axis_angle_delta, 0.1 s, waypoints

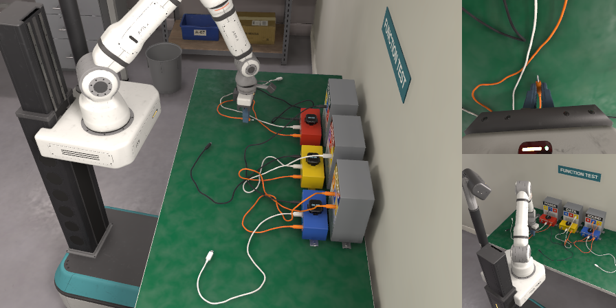R 458 252 32, 0 0 -100, 3 -100 0, 9. Base. Camera 719 -1058 1090, -17 71 -68, 97 23 0

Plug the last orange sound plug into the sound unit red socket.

position: 2.6 -4.6 7.5; rotation: -0.07 0.38 0.92 0.7; gripper: 0.0
base: 0.0 0.0 0.0
